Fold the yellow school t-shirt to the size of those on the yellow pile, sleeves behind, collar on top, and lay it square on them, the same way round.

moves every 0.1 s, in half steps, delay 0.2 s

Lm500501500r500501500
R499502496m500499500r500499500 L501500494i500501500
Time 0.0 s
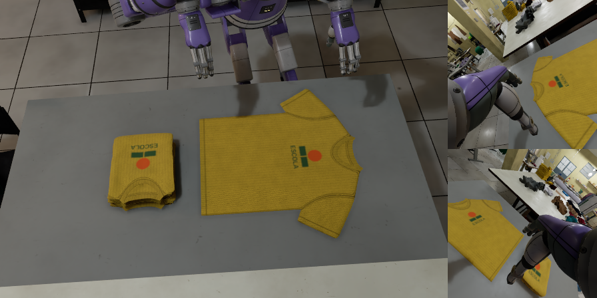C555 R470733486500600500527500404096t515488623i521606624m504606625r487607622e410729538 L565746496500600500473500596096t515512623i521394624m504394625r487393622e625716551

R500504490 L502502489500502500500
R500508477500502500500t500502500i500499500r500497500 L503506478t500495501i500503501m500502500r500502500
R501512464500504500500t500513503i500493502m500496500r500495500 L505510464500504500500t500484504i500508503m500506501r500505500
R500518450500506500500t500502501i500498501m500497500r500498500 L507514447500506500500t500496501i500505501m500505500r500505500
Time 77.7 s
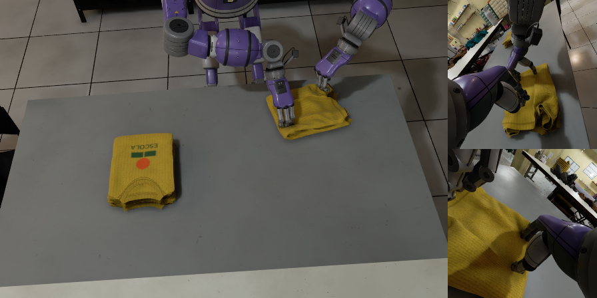C555 R530806493500600499527499404062t515508624i521585625m504586625r487585622e448744521 L559788509500600500583500556000t513454620i524450626m503450625r488450622e610750587

Rm499501500 L467526510500498500500
Rm499501501 L476530508500498500500i499501499
Ri500499501 L486532505
L492536503e501504504
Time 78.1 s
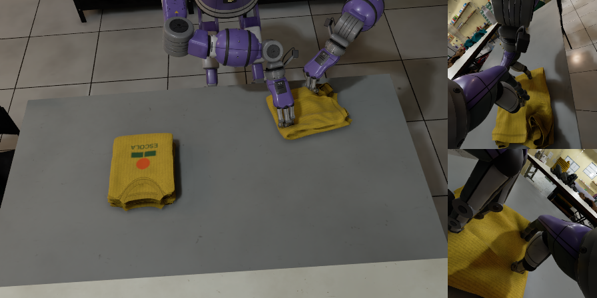C555 R530806493500600499527499404062t515508624i521585625m504585625r487585622e448744521 L552793512500600500582500558000t513454620i524450626m503450626r488450622e609752587

L496540501e501504504
L504536502t500500501m501501500r500504500
L516530508t502485495i499508497m501505497
L527522512t505471485i497516492m502510494
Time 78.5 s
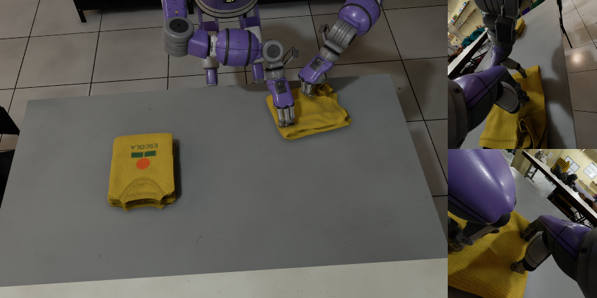C555 R530806493500600499527498404062t515508624i521585626m504585626r487585622e448744521 L550801513500600500581500558000t512455620i523452625m502449626r488450622e609753588

Rm500502500 L533512513t507464478i496521488m502513492
Rt502499500 L537504515t507467479i496518489
L538502514i499518490
L538502514t508468480i499517490m500517491
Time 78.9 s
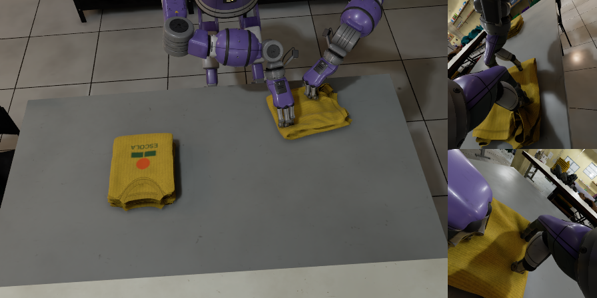C555 R530806493500600499527498404062t515508624i521585626m504585625r487585622e448744521 L556805515500600500581500558000t511450620i520457623m504446627r488453622e611752593

L538504514
Ri501500499 L538504514t509469480i499518489
Rt501500500 L537504515m500518490
L539504515t510469480i498518489
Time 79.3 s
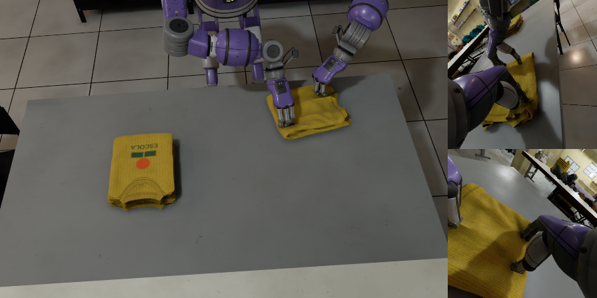C555 R530806493501600499527498404062t516508624i521585626m504585625r487586622e448744521 L564805518500600500581500558000t511449620i520456623m505445627r488453622e612749599

Rm500502500 L539502515
Rt500500501 L539502515t509469480
Ri500500501 L538502514
L533492507i498517490
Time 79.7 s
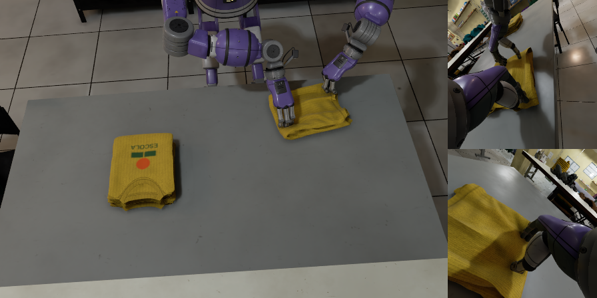C555 R530806493500600499527499404062t516508624i522585625m504586625r487586622e448744521 L573805522500600500581500558000t512448620i521457623m506445627r488453622e613746604

Rt500499500m500501501 L531480501
Ri500498500r500499500 L522472493
Rt500510499i499493500m500497500r500495500 L513470487
Rt501521497i499487499m500494499 L507470482
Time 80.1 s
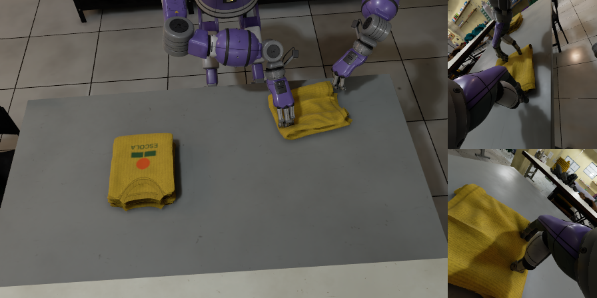C555 R530806493500600499527499404062t516508625i521585626m504586625r487585622e448744521 L580802523500600500581500558000t512448620i520457623m506444627r488453622e613744606

Rt501524497i500486499m500492499r500495500 L504470479500502500500t507477487i499512494m499515493r500496500
Rt500515498i500489499m500492500r500493500 L501470479500504500500t505483491i500509496m499513494
Rt500505499i500492499m500493500r500490500 L499472476500506500500t504491495i501504498m499510495
Rt499499500m500494500r500490500 L497472472500506500500t504499499i504501500m500507497
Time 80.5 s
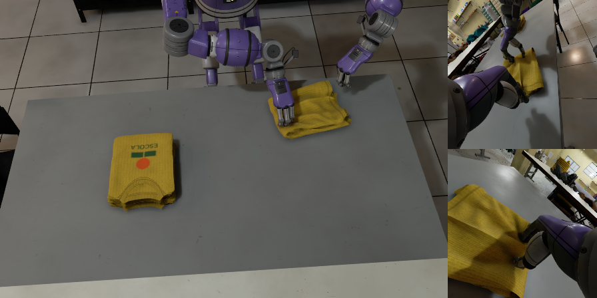C555 R530806493500600499527499404035t516527623i521575625m504579624r487580622e448744521 L582796519500600500582500557000t511448620i520455623m505444628r488452622e613745602

Rt499497501i500496500r500492500 L492474473500506500500t504503500i505498501m500506497
Rt499497501i500498500r500495500 L491478474500506500500t502504501i502496502m500505498
Rt499496501r500497500 L490484477500506500500t501504501
Ri500499500m500498501r500498500 L492488483e497496480
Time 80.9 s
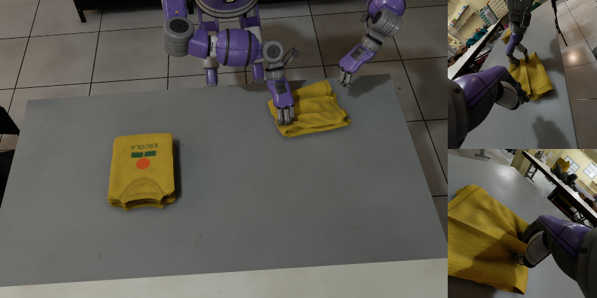C555 R530806493501600499527498404029t516527623i521570625m504572624r487569622e448744521 L580790514500600500585500553000t511451620i523455624m503445627r488450622e612748595

Rm500499501r500498500 L494492489500502500500t501502501e497498487
Rt500497501 L497496492e498500491
Rm500499500 L498500497
Rr500499500
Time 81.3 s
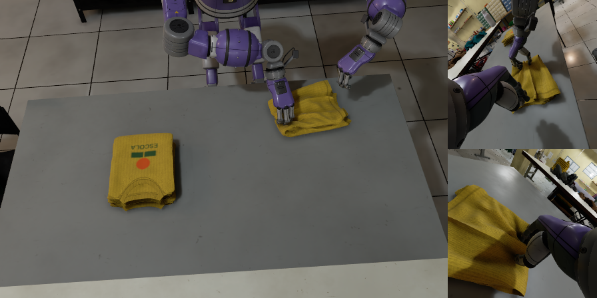C555 R530806493501600498527498404031t515525623i521570625m504571625r487566622e448744521 L579787510500600500586500551000t511452621i523453625m503446627r488450622e611748591

hold
Rr500499500
Lm500503499
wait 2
Rt499497500
Rt499495500i500503500m500502500r500505500
Rt499493500i500506500m500505500r500511500
Rt500492500i500507500m500506500r500512500
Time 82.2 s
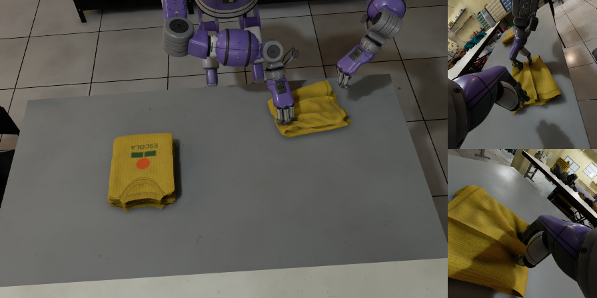C555 R530806492501600499527498404031t515524624i521570625m504571625r487565622e448744521 L578787510500600500586500551000t511452621i523453625m502446628r488450622e611748591

Rt500493501i500507501m500506501
Rt500494501i501506501m500505501
Rt500495501
Rt500495501m500503500
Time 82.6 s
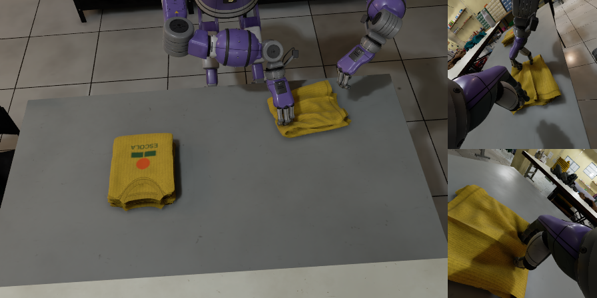C555 R530806493501600499527499404044t515518624i521576625m504577625r487577622e448744521 L578787510500600500586500551000t511452621i523453625m502446628r488450622e611748591

Rt500492500i500507500m500506500r500504500
Rt500489500i500509500m500509500r500506500 Lm501503498
Ri500509500m500509500
Rt501492500i500506499
Rt501490499i500508499m500508500r500505500
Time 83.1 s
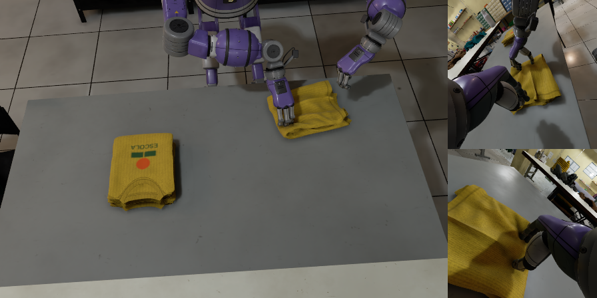C555 R530806493500600499527499404061t515509624i521585626m504585625r487583622e448744521 L578787510500600500586500551000t511452621i523453625m503446627r488450622e611748591

Rt501489499i500508499m500509500r500506500
Rt501489499
hold
Rt500497500i500500501m500503500r500500499
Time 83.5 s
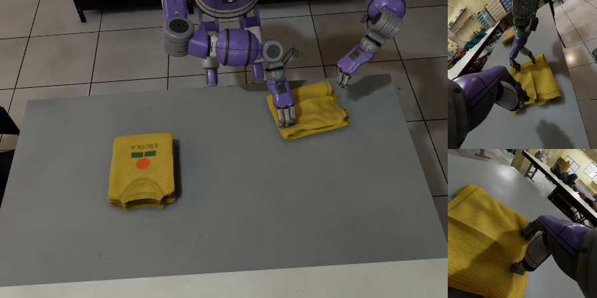C555 R530806493500600499527499404072t515504624i521592625m504590625r487588622e448744521 L578787510500600500586500551000t511452621i523453625m503446627r488450622e611748591

Rt500513501i500491501m500497501r500496500
Rt501528499i500483500m500492500
Rt502540494i499476498m500488499 Lt502502501
Rm500488499r500496500
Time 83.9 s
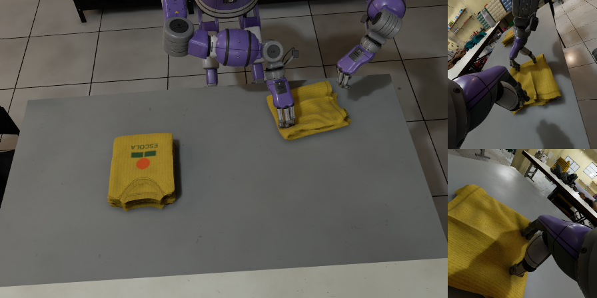C555 R530806493500600499527499404069t515505625i521589626m504590625r487587621e448744521 L578787510500600500586500551000t511452621i523453625m503446627r488450622e611748591

Rt501517496i500486498m500488499r500491500
Rt499499500i500493499m500490500r500487500
Rt499493503i501496500r500487500
Rm500495501r500490500
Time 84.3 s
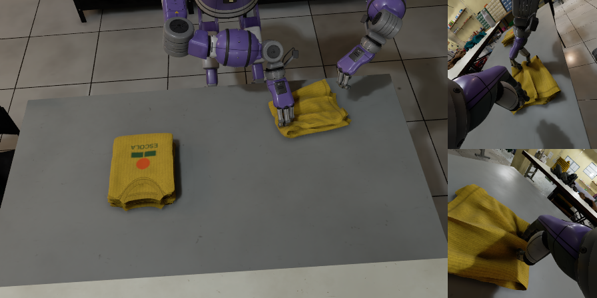C555 R530806493500600499527499404018t517539620i520569624m504576624r487579622e448744521 L578787510500600500586500551000t512452621i523453625m503446627r488450622e611748591

Rt499494502m500498501r500494500
Ri500500501m500498501r500496500
Rt499495501r500497500
Rt499496501 Lt501502501
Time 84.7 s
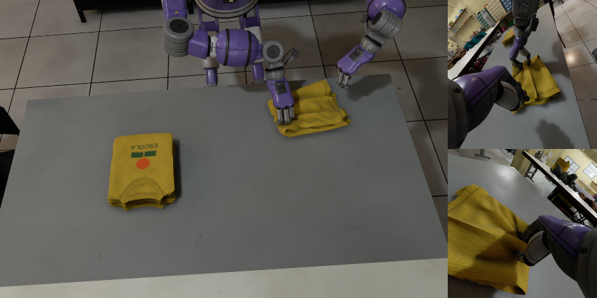C555 R530806493501600498527498404022t516532622i521567624m504571625r487567622e448744521 L578787510500600500586500551000t512452621i523453625m503446627r488450622e611748591

Rr500498500
Lt501502500
Rt500497501 Li501498501
hold
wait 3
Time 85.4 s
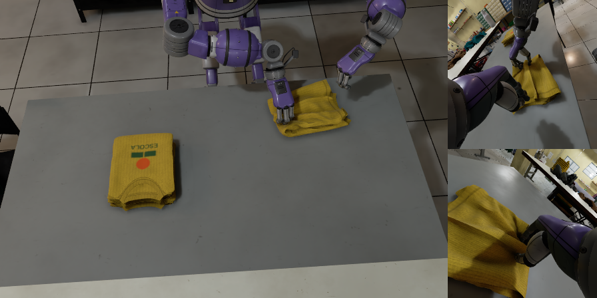C555 R530806493501600499527498404025t516528624i521567625m504569625r487563622e448744521 L578787510500600500586500551000t511453620i523453625m503447627r488450622e611748591

hold
hold
hold
hold
hold
Rt500498501
hold
hold
Rm500498500r500499500
hold
Lm501503499
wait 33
Lm500504498
Lt501502501m500503499r500499500
R498504501t499493501i500506501m500504501r500507501 Lt500509502i502493501m500496499r499493500
R498500501t499483501i500516501m500514501r500517501 Lt500522503i502480504m500484500r500485501
R498500501t500476500i500522500m500520500r500522500 Lt500530502i502475503m499474501r500475500
R498500501t500478499i500520499m500519499 Lt501524501i500474501m500482499r501481500
R498498501t500483499i500515499m500515499r500514499 Li499487498m501489498r500488499
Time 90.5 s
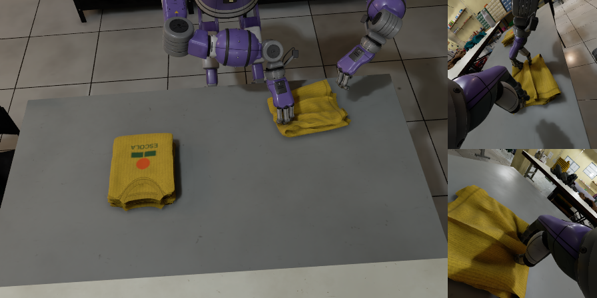C555 R530806493500600499527499404042t515519625i521576626m504577626r487574623e448744521 L578787510500600500586500551010t512466623i525444627m503438627r487440623e611748591

Rt500488499i500510499m499510499 Lt502505500i498491498r500495499
Rt500492499i500505500 Li498496499
R500498497i500498500 Lt501501501m500499500r500498500
Rt500509501i500493501m500498500r500496500 Lt501500501i499499499
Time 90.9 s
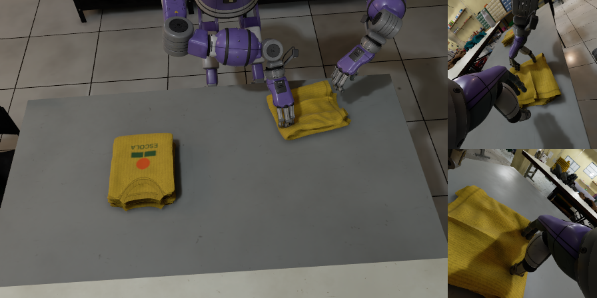C555 R530805493500600499527499404080t515499624i521595625m504594625r487591622e448744521 L578787510500600500586500551046t513484623i524424626m504423625r487423622e611748591

R500498500t501526500i500485501m500492500 Li499500499
R500496500t502540497i500480500m501488500
R500494500t502533495i500482499m501488500r500497500 Lt501500501i499500500
R500492500t501519496i500486498m500487499r500492500
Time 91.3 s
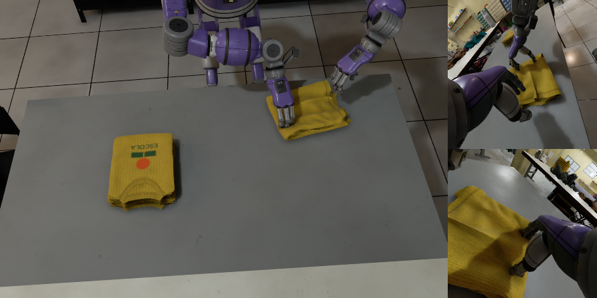C555 R530805493500600499527499404060t515512625i521585626m504590625r487588622e448743521 L578787510500600500586500551047t514484624i522422625m504422625r487422622e611748591

R500488500t500505498i500491498m500489499r500490500
R500488500500502500500t499492502i500501500m500496500r500495500 L497500492500502500500
R500486503500504500500t499487503i500504501m500499501r500496500 L491498482500504500500
R498480504500508500500t499477504i500513502m500507502r500503500 L483494468500506500500
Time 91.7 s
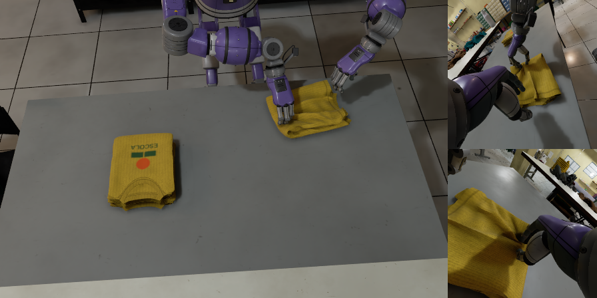C555 R529803493500600499527499404019t517537620i521568624m504575624r487579622e448742521 L578787510500600500586500551047t515485625i521422626m504422625r487422622e611748591

R496470505501512502500t499487502i500505501m500500501r500497500 L473490455500510500500
R496468508503516500500t499488501i500507500m500505500r500503500 L468490449500512500500
R496468508502518499500t500497500i500501500m500499500r500499500 L467492447499512498500
R494476509500518500500t500493500i500506500m500506500r500506500 L465494451499512498500
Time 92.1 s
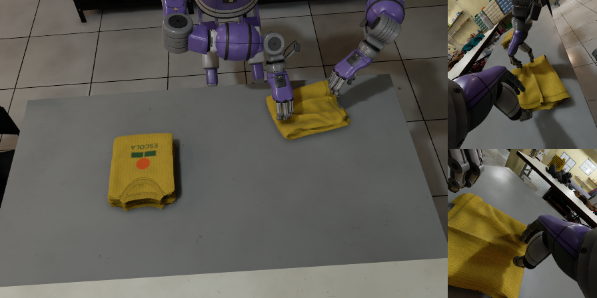C555 R529797494500600499519499402045t515517624i521577626m504578626r487578622e449739521 L574786502499600500589500545047t515484625i521422626m504422625r487422622e607751579

R494482509500520500500t500498500i500501500m500501500r500501500 L464498457500510500500
R496488508500522500500t500496500i500504500m500504500r500504500 L465500464500510500500
R496490508501522502500t500499500i500501500m500501500r500501500 L466500465499510498500
R494490509501522502500i500501500 L466502465499508498500
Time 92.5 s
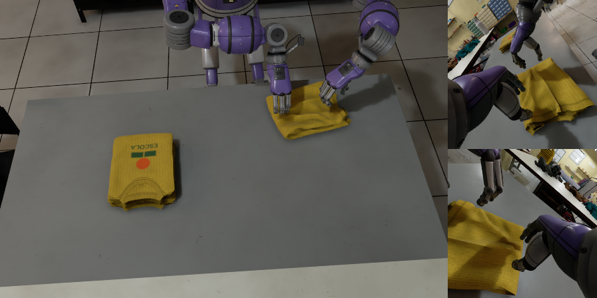C555 R528792496501600500502500400054t515512624i521581626m504581625r487582622e451737522 L565785491500600500593500537047t515484625i521422626m504422625r487422622e600752567

R494492509500524500500t500501500r500499500 L466500465500508500500
R493494510500524500500t500507500i500497500m500498500 L465500467500510500500
R493494510500524500500t500503500i500498500r500498500 L467502470500508500500
R494492509500526500500t500506500i500497500m500498500 L468504471498508501500
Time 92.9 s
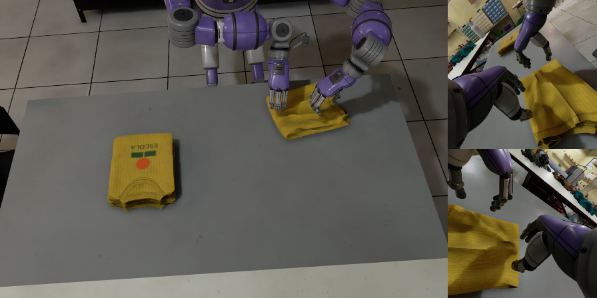C555 R527791498500600500486500401056t515512624i521582626m504582626r487583622e454736522 L559785484500600500595500531047t515484625i521422626m504422625r487422622e593752557

R496494511498528501500t501513498i500492499m500495499r500497500 L468504471498508501500
R494496512498528501500t500502500i500498500m500499500 L468504474500508500500
R493496510501528502500t500497500 L469506479499506498500
R493496510501528502500m500500501 L469506479499506498500e473490475
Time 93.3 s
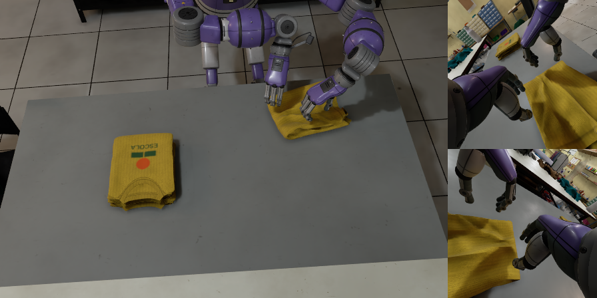C555 R525789500500600499467499406040t515522624i521576625m504578625r487580622e459736523 L551786478499600500597500525047t515484625i521422626m504422625r487422622e586752550

R494498512500530500500i500501500m500499500 L471508482500506500500
R494500512500530500500e518494507 L472508486500504500500
R496500511500524500500e518486507 L476510488500504500500
R496498505500518500500e511490504 L481506492
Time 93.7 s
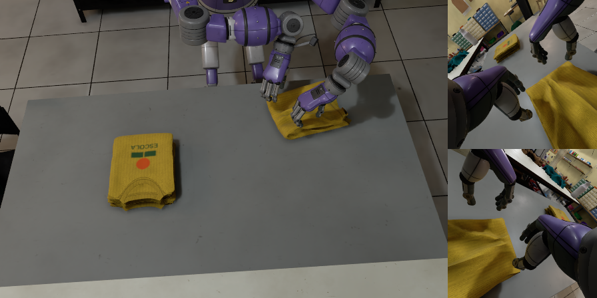C555 R524789503500600500447500415047t515516624i521578625m504578626r487579622e463736525 L545787474500600500598500520047t515484625i521422626m504422625r487422622e580751546

R498498504500512500500 L489504496
hold
R500500500
hold
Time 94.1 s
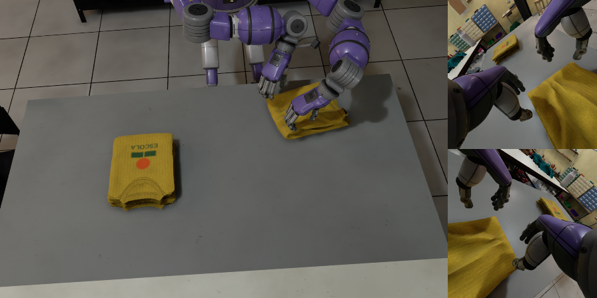C555 R523788504500600500437500423047t515516624i521578625m504578625r487579622e465734525 L541789472500600500598500519047t515484625i521422626m504422625r487422622e578751544

L500500500500502500500
hold
hold
R498500501502504499500t500501500i500499500r500499500 L496500501t500499500i500501500m500501500r500501500
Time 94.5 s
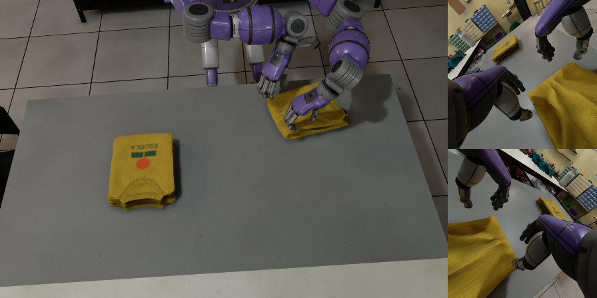C555 R523788504500600500437500423047t515516624i521578625m504578625r487579622e465734525 L541788472500600500598500518047t515484625i521422626m504422625r487422622e578751544

R497502502502508499500t500502500i500497500m500497500r500497500 L488502501500502497500t500497500i500502500m500502500r500502500
R495504504503512498500t500508499i500495499 L481506502501506494500t501492499i500505500
R494508505506516495500t500502500i500498500m500498500e497500500 L476508501500510493500t500498500i500502500m500502500r500502500
R489514506507522492500t500505500i500497500m500498500r500497500e496502498 L470512503501512492500t500493499i500504500m500502500r500503500
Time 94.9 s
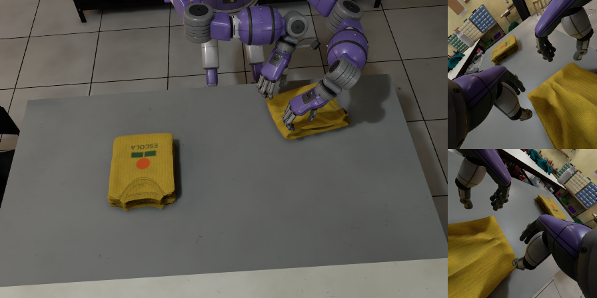C555 R522789505502600502431503427040t515520624i521574625m504575625r487577622e465735525 L538789473503600500599497515040t515480624i521425626m504424625r487423622e577751543

R489516506505524494500t501518496i500489498m500494498e493510498 L468516504501512492500t501483496i499510498m500506499
R492512503505516496500t500504500i500498500m500498500e498512497 L480512503501508494500t500498500i500503500m500501500e491494494
Rt500496500i500502500 L493504500t500505501i500498500m500501500e503482500
Rt499489502i500506501 Le507476502
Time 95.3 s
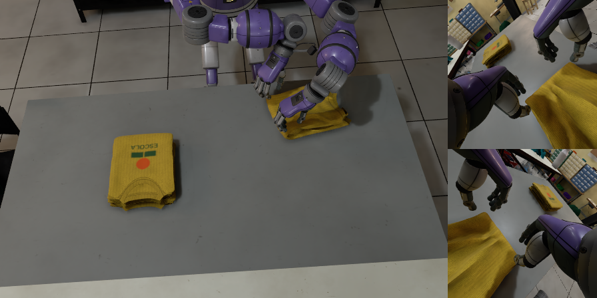C555 R521792506506600505422508437023t516531622i521567624m504571624r487574622e464737525 L533792473508600500599492508024t516469622i521432625m504428625r487426622e573750541

Le506472501
R498506501499504498500t500501500i500499500m500499500r500498500 L496506501502502499500t500501500i500501500m500501500r500502500
R495516504502512496500t501509499i500495500m500498500 L486516501502506496500t500499500i500501500
R495520504505512496500t500501500i500501500m500499500 L481520502501506494500r500501500e488494491
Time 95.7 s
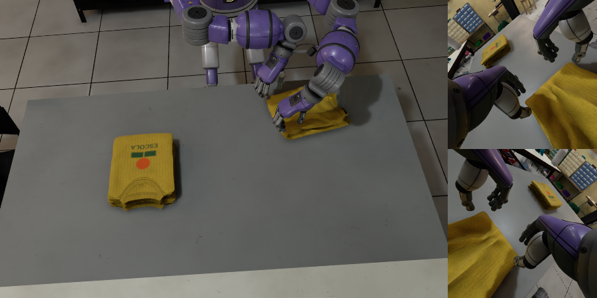C555 R521792506506600505422508439037t515521624i521573625m504573625r487574622e463737525 L533792473508600501599492507037t515479625i521427625m504427625r487426622e574746541

R497512502502506499500i500500501 Le499486498
R498502501 L498502501e502484499
R500502500500502500500i500499500 L498502501m500501500e501486502
R497514500503506498500 L494516502499504498500e497496500
